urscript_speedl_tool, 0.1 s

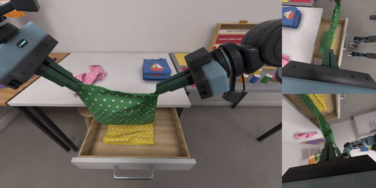R 53 171 215, -83 55 10, -10 3 -99, 2. L -159 157 208, 50 84 20, -1 24 -97, 2. Base. Head 0 42. Camera 1200, 0 67 74, 100 0 0

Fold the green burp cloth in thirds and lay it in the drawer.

speedl(in_tool([0.030, 0.046, 0.015, -0.01, -0.04, -0.04]), a=5) # right
rq_move(252) # right
speedl(in_tool([-0.011, 0.050, 0.022, 0.00, 0.00, 0.00]), a=5) # left
rq_move(255) # left
set_base([0.000, 0.000, 0.00])
set_head([0.00, 0.00])
